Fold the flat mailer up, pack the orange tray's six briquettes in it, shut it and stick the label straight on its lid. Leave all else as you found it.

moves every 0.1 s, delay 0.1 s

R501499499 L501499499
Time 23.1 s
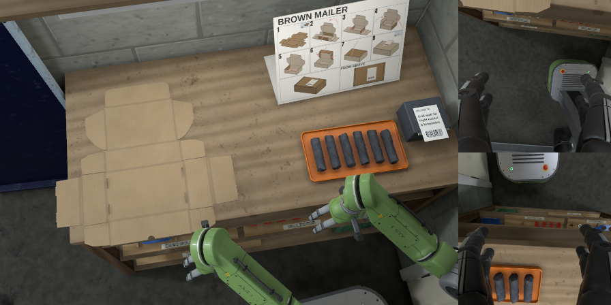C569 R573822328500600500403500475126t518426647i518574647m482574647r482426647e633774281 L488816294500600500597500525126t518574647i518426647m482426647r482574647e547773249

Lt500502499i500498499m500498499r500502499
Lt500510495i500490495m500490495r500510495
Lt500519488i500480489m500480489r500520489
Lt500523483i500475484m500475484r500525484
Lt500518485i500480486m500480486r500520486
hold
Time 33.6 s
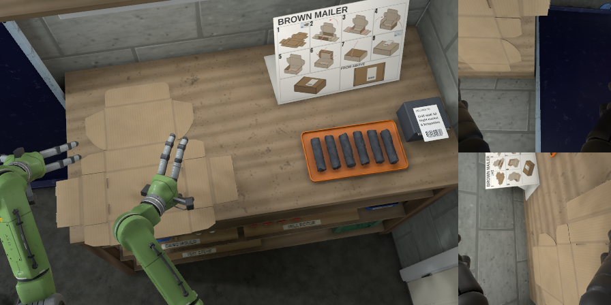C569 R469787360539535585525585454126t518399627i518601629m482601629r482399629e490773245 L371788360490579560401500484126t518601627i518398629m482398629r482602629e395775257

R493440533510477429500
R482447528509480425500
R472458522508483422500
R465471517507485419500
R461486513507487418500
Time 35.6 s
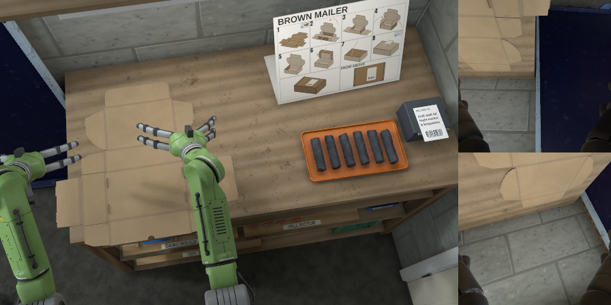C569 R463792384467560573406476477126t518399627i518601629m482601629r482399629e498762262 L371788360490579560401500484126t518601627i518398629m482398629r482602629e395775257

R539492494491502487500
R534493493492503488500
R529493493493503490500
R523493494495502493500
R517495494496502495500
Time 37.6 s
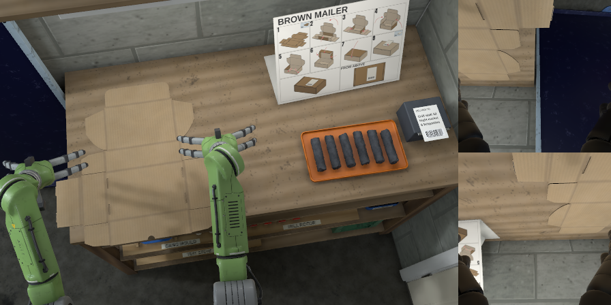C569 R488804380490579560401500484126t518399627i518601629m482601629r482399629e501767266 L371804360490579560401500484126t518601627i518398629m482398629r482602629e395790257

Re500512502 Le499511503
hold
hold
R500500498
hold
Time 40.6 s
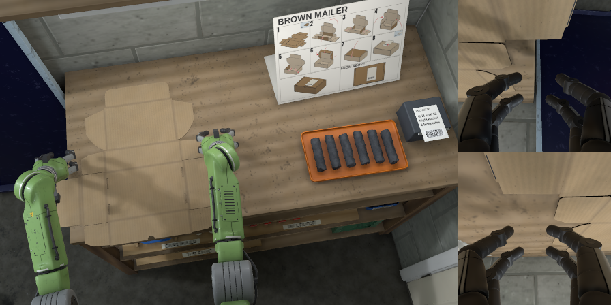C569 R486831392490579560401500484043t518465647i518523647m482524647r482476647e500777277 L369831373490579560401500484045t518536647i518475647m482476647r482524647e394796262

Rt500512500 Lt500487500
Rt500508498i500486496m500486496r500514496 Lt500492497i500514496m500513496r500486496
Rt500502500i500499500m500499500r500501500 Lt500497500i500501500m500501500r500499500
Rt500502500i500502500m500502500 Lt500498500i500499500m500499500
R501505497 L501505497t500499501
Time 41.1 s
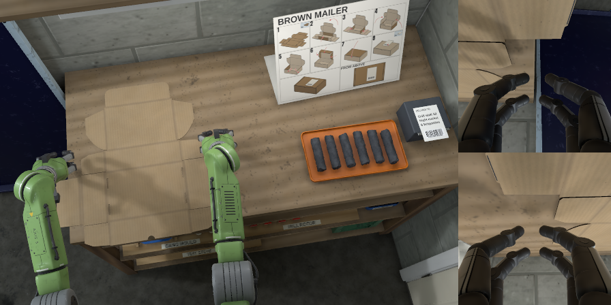C569 R486831392490579560401500484022t518477646i518516645m482516645r482484645e500777277 L369831373490579560401500484023t518522646i518484646m482484646r482516645e394796262

R502515494 L503515493501499500500
R503523491501500500500 L503523490
R502523491 L503524490
R502518490 L502517489
R502508487 L503509486
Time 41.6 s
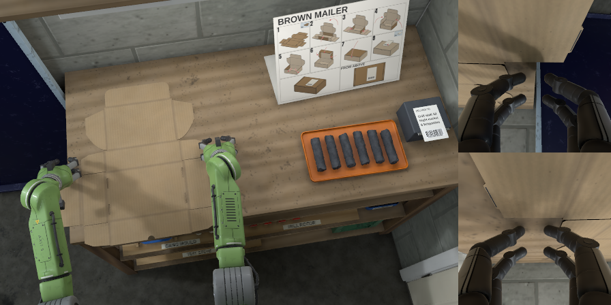C569 R487840389490578561401500484026t518479647i518521646m482521646r482480647e500782274 L370840370490579561401500483025t518521647i518480646m482479646r482520647e395800257

R503507480498500500500 L503504481498500500500
R504507475496500499500 L503504477496500500500
R505507472494500499500i500501501 L504504473494500499500i500498501
R505507469492500499500t501499500 L505504471493500499500
R505507468491500499500 L505505469492500499500
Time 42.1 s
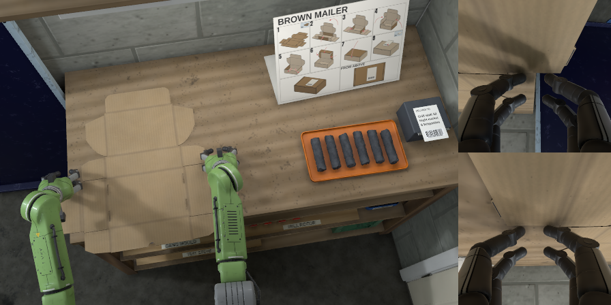C569 R489840380490581558401500484025t518480646i518520646m482521646r482480647e501783267 L372840360491581558401501483025t518521647i518480646m482479646r482520647e397803251

R505507467491500498500 L505505468492501499500
R505507468492500498500i500502502 L505505469492501499500
R505507470493500499500 L505505471493500500500i500497501
R504507477494500499500 L503505479494500500500
Ri500503502 L502504489i500497502
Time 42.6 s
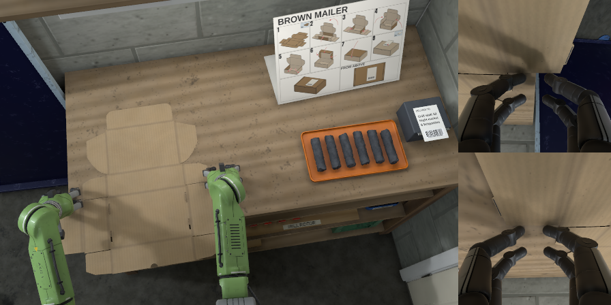C569 R491840364492587548401500484024t519479646i518520646m482521646r482480647e502783257 L375841345492587548401500483025t518521647i518480646m482479646r482520647e398806243

R501507495t500499501
Ri500504501
Li500497502
R501501497499500500500t500493501i500511501m500505500r500494500 L501499498
R500491498499500501500t500485500i500518501m500511500r500488500 L502489497i500496502
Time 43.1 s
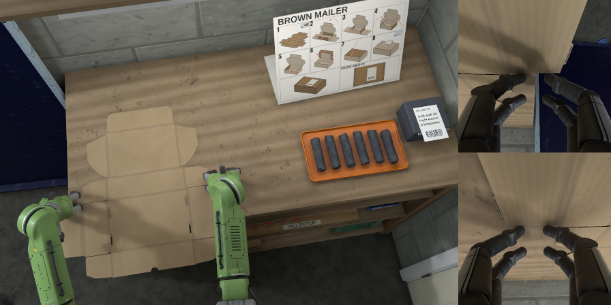C569 R491840363492588547401500484025t518479647i518520646m482521646r482480647e502783257 L375841344493588547401501483025t518521647i518480647m482479646r482520647e398806243

R500481501498501506500t500477499i500526500m500516500r500483500 L510481495
R499475505498503513500t500481499i500522499m500518500r500481500 L524476490502500501500i500500499
R500479507497505520500t500484500i500516499m500519500r500481500 L540480482503500501500i500502499
R499481510496507525500t500487500i500513499m500519500r500481499 L555484476503500500500
R499483511495508528500t500485500i500514500m500519500r500481500 L563487472503500500500i500501499e519509472
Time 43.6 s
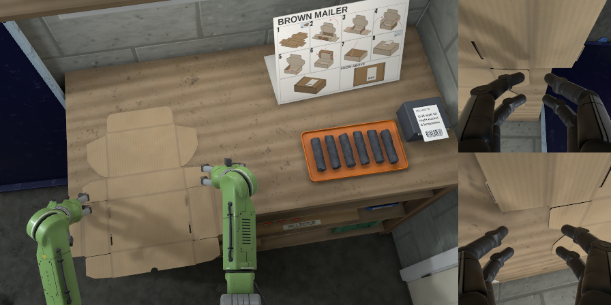C569 R490832366477587544403479490080t519453647i518548647m482544647r482456647e504779260 L386832339491587549401500483027t518521647i518478647m482479646r482520647e402806239

R498483513495508530500t500486500i500513500m500516500r500484500 L564490469504500500500e517510469
R498485512495508530500t500491500 L560495463505500501500e512510461
R497484512495508530500 L554501455507500501500e506511451
R497485512495508530500 L548507447508501501500
R496486512495508529500 L544510443508501500500
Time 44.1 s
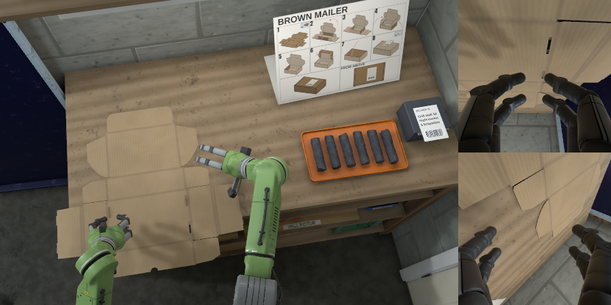C569 R488824372441569542426433507109t519437647i518562647m482562647r482438647e512775269 L417829321489581557402499483026t518521647i518479646m482479646r482520647e409811220

R495488513496507528500 L539511448508500500500
R494494514498507526500 L532511458506500500500
R492503517500506523500 L522516472504501500500
R488514520502504518500 L512523486502501500500
R487519521503503513500 L504528495501500500500
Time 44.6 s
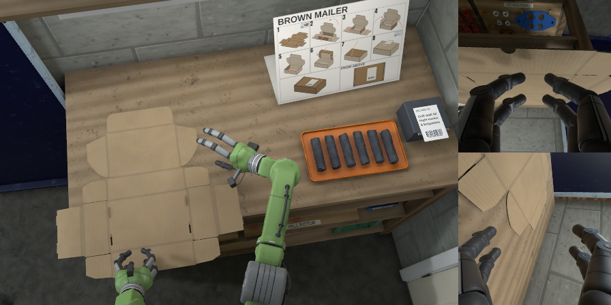C569 R484820381421539547465408518109t519437647i518562647m482562647r482437647e517777277 L433835300489574566401500483026t518521647i518479646m482479646r482520647e401813198

R487521519504502509500 L501527499
R484517515504502506500 L500520500
R479509511502502502500 L499510499
R473503510501503500500
R468501510500503499500
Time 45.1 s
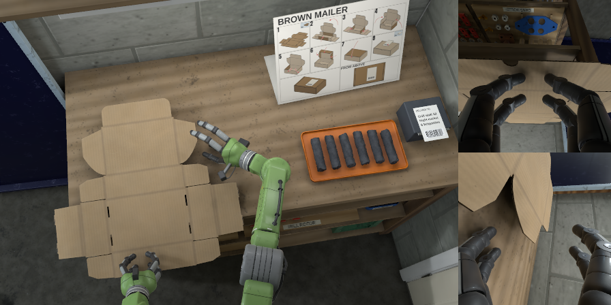C569 R476827390418527551477404515109t519437647i518562647m482562647r482437647e516780287 L434845300489574566401500483026t518521647i518479646m482479646r482520647e399814196

R468501510500503499500
R471500510 Li500500501
R479501507500502499500 L501494501501500500500
R490499503 L502481504503500501500
L504474510506500501500
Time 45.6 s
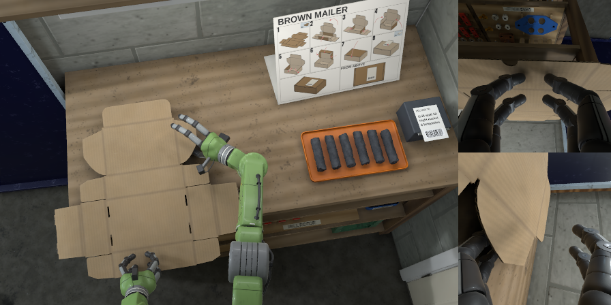C569 R462828395421528554477404516109t519437647i518562647m482562647r482437647e509780290 L434843300489574567401500483026t518521647i518479647m482479646r482520647e399814196

R500498499e500510496 L506475516508500501500e504499506
L510483526509500501500
L515493538511500502500i500500499
L518500548513500502500
L519502550513500502500
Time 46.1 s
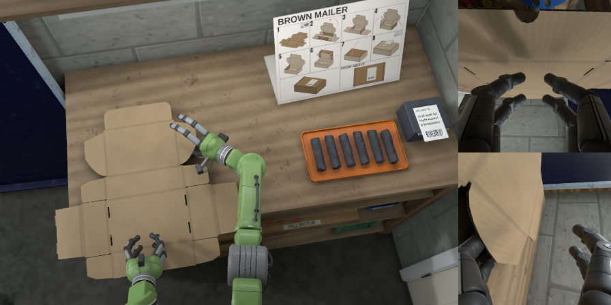C569 R462828395421528554477404516109t519437647i518562647m482562647r482437647e508783288 L439835314487562577401500483026t518521647i518479647m482479646r482520647e403814203

L517504542511500502500
L512508528508501501500
L506513514505501500500
L501518504
L500516500501500500500
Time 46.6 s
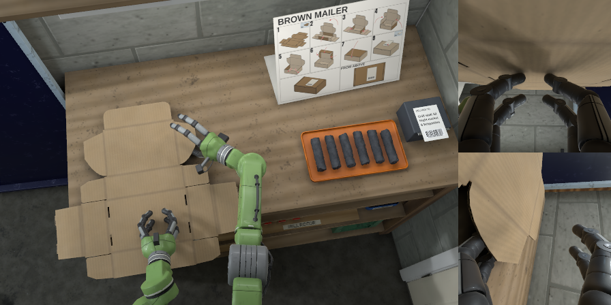C569 R462828395421528554477404516110t519437647i518562647m482562647r482437647e508783288 L445839331486550585401500483026t518521647i518479646m482479646r482520647e411816214

L500513498
L499512498i500499501
R500500500500500500500
Li500498502
R500494498500499501500 Li500497502
